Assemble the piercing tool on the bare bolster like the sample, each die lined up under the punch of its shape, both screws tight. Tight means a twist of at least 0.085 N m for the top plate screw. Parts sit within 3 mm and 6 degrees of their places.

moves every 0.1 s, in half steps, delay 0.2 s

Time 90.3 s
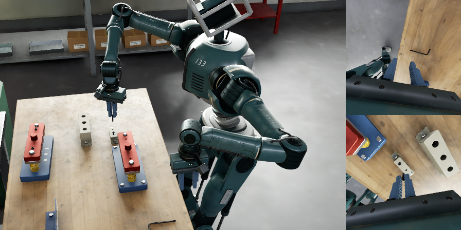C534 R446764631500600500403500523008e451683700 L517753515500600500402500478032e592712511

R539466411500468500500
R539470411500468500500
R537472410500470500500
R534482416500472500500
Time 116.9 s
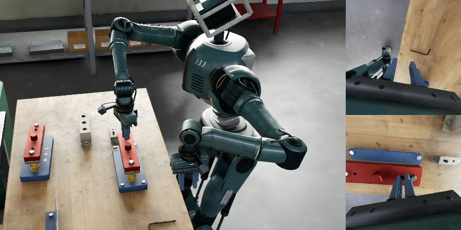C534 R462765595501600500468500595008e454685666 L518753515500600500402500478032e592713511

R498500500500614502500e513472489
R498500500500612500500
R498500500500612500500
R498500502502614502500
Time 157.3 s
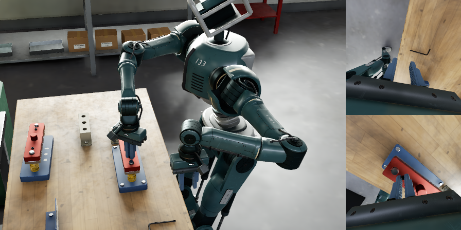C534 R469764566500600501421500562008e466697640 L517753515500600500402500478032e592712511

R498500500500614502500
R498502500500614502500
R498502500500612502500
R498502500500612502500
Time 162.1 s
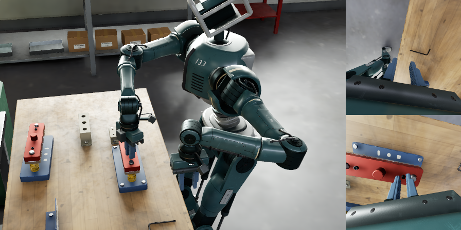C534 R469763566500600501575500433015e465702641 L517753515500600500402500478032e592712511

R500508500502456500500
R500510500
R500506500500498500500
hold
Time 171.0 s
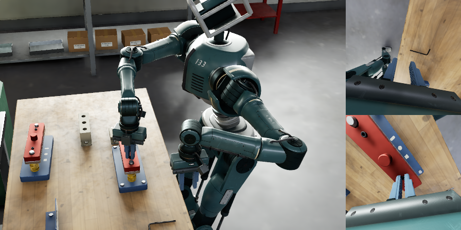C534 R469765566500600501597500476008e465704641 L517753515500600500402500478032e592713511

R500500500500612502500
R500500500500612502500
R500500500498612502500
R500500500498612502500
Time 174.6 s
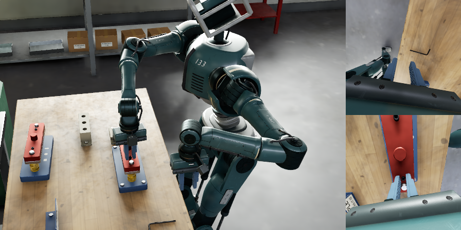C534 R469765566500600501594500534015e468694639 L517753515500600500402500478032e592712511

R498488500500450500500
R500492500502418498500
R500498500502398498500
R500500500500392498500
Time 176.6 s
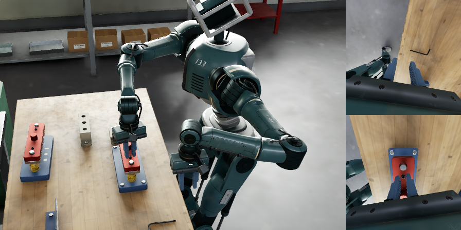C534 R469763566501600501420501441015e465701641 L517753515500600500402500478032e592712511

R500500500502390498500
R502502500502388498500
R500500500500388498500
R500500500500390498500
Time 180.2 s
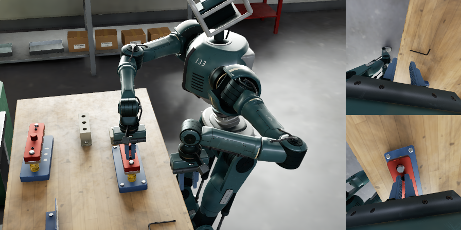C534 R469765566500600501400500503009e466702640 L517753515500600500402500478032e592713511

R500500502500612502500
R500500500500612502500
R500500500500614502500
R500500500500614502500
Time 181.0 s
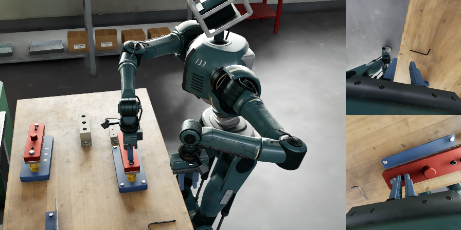C534 R469765566501600501508499600008e467698640 L518753515500600500402500478032e592712511

R498500500500614502500
R500502500500614502500
R500502500500588502500
R500502500500544502500
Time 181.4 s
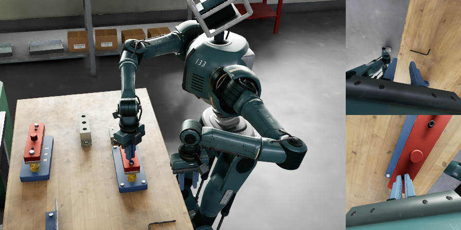C534 R469765566501600501578499562008e467696639 L518753515500600500402500478032e592712511

hold
R500502500500502500500
hold
hold
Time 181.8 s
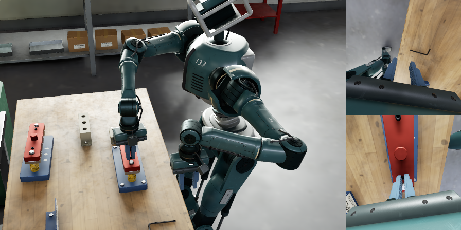C534 R469765566500600501593500536008e467695639 L517753515500600500402500478032e592712511

R500502500500498500510
R500502500500498500507
hold
R500500500500500500500
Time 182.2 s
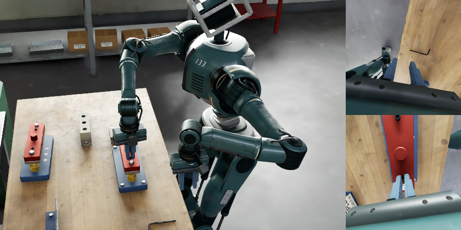C534 R469765566500600501593500536015e467695639 L518753515500600500402500478032e592712511

R500494500500492500500
R500486500500478500500
R500484500500450500500
R500492500500418498500
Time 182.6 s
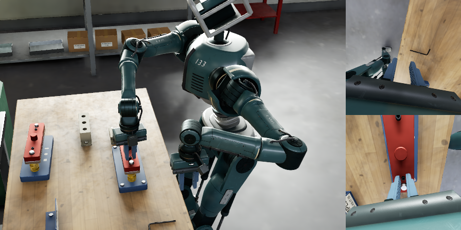C534 R469765566500600501592500540015e467695639 L517753515500600500402500478032e592712511

R500498500500398498500
R498500500500392498500
R500500500500390500500
R500502500500390500500
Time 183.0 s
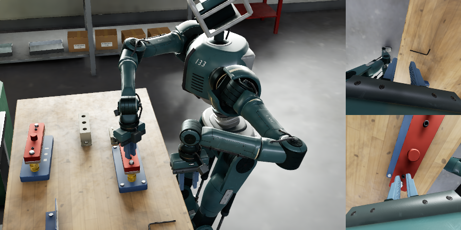C534 R469763566500600501553499585015e467696640 L517753515500600500402500478032e592712511

R500500500502390500500
R500500500502390498500
R500500500500390498500
R500500500500390498500
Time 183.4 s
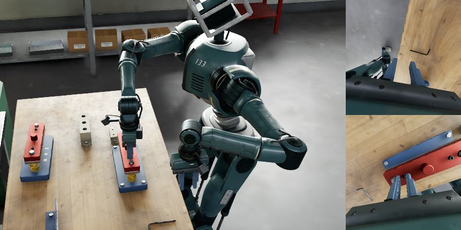C534 R469763566500600501477499597015e466698640 L517753515500600500402500478032e592712511

R500500500500390500500
R500500500500390500500
R500500500500390498500
R500500500502390498500
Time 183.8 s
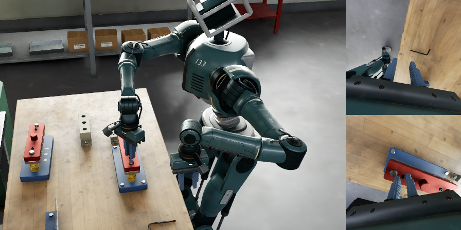C534 R469763566500600501414500552015e466699640 L517753515500600500402500478032e592712511

R500500500502390500500
R502500498500390500500
R500500500500390498500
R498500500500390498500
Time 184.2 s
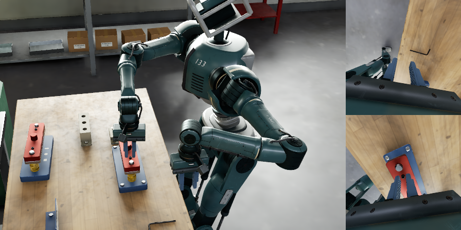C534 R469763566500600501403500475015e466701640 L517753515500600500402500478032e592712511

R500500500502390498500
R502500500502390498500
R502500500500390498500
R500500500500390498500
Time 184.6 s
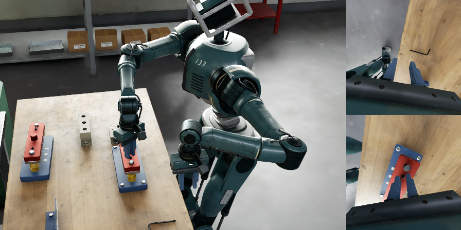C534 R469763566500600501450501414015e466702640 L517753515500600500402500478032e592712511

R498500500500390500500
R500500498500390500500
R500500500500390498500
R500500500502390498500
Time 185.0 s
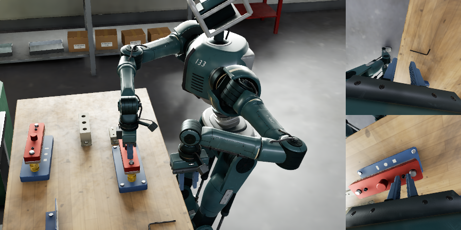C534 R469763566500600501526501403015e465703641 L517753515500600500402500478032e592712511

R498500500502390500500
R500500500500390500500
R502506500500412498500
R500514500500454500500
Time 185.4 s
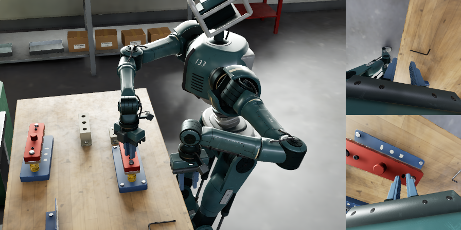C534 R469763566500600501587500451015e465703641 L517753515500600500402500478032e592712511

R500516500
hold
hold
hold
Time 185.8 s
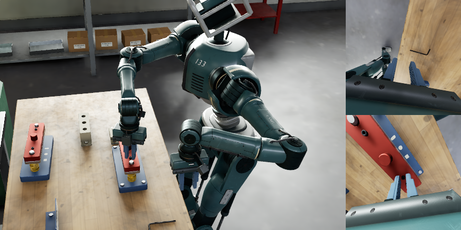C534 R469765566500600500598500479015e465705641 L517753515500600500402500478032e592712511

R500500500500500500485
hold
hold
hold
R500500500500526500500
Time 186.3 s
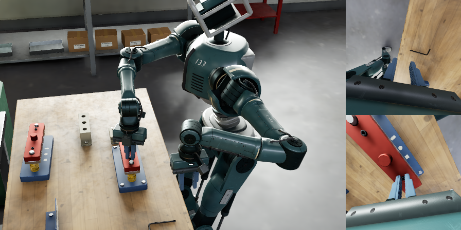C534 R469765566500600500598500479009e465705641 L517753515500600500402500478032e592712511

R500500500500568500500
R500500500500600500500
R500500500500612500500
R500500500500612502500
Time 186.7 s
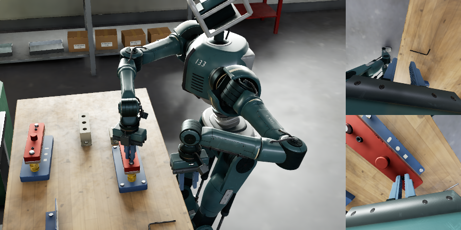C534 R469765566500600501587500450009e465705641 L517753515500600500402500478032e592712511

R500500498498614502500
R498500498498614502500
R498500500498612502500
R498500500500612502500
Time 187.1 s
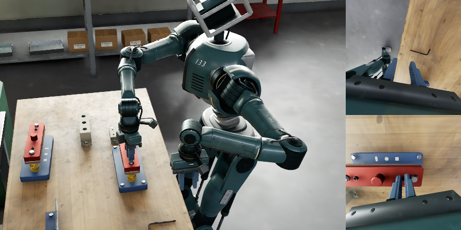C534 R469765566500600501523501403009e465704641 L518753515500600500402500478032e592712511

R498500500500614502500
R498500500500614502500
R498500500498616502500
R498500500498614502500
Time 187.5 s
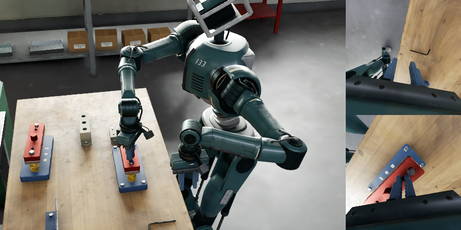C534 R469765566500600501446501416008e466703640 L518753515500600500402500478032e592712511

R498500500500612502500
R500500500500612502500
R500500500500614502500
R500500500500614502500
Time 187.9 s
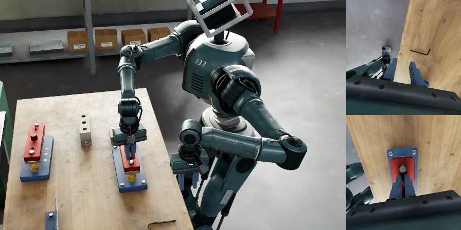C534 R469765566500600501402501482009e466703640 L518753515500600500402500478032e592712511

R500500502500612502500
R500500500500612502500
R500500500500612502500e502488502
R500500500498614502500 Le498502500
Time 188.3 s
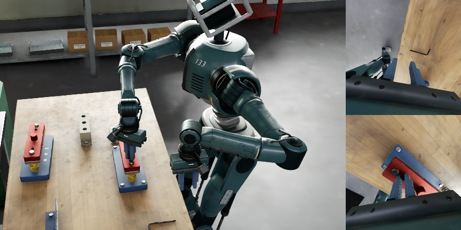C534 R469765566500600501420500559009e466702640 L517753515500600500402500478032e592712511

R500500500498614502500
R500500500500614502500
R500500500500614500500
R498500500500612502500e504488496
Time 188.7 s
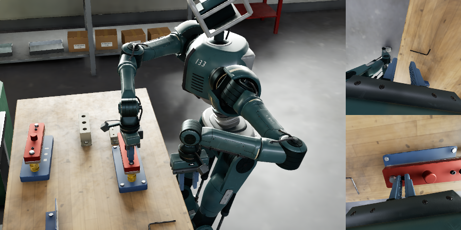C534 R469766566500600501488499599008e466700640 L518753515500600500402500478032e592713511

R498500500500612502500
R498500500500614502500
R500500500500614502500
R500500500498590502500
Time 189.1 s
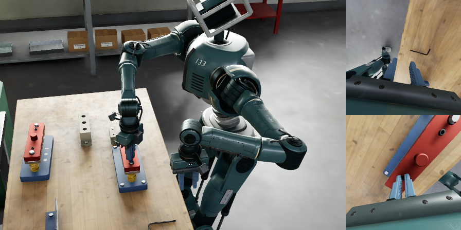C534 R469766566500600501564499577008e467698639 L518753515500600500402500478032e592712511

R500500500500546502500
R500500500500512500500
hold
hold
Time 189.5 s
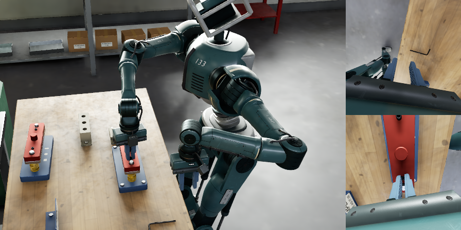C534 R469766566500600501593500536008e467697639 L517753515500600500402500478032e592712511

R500500500500500500510
R500500500500500500507
hold
hold
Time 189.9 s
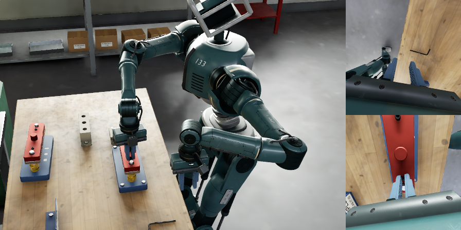C534 R469766566500600501593500536017e467697639 L517753515500600500402500478032e592712511

R500494500500492500500
R500486500500476500500
R500484500500452500500
R500490500500424498500
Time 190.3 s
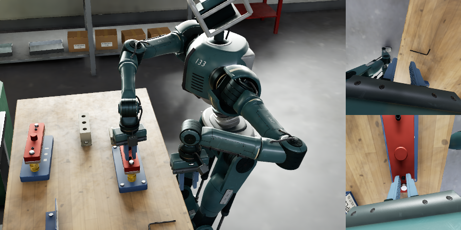C534 R469765566500600501592500540015e467696640 L517753515500600500402500478032e592712511

R498498500500404498500
R498500500500398498500
R500500500502398500500
R500500500502396500500
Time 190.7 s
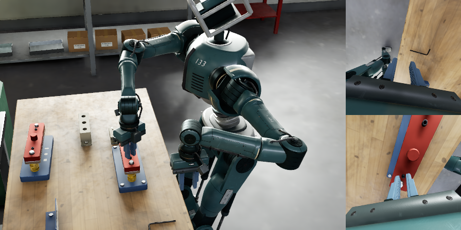C534 R469763566500600500556499583015e466697640 L517753515500600500402500478032e592712511

R502500500500396498500
R500500500500398498500
R500500500500398500500
R500500500500396500500
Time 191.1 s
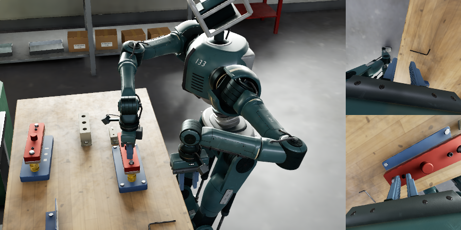C534 R469763566501600501485499599015e466699640 L518753515500600500402500478032e592712511

R500500500500396498500
R500500500502398498500
R500506500500420500500
R502514500500458500500
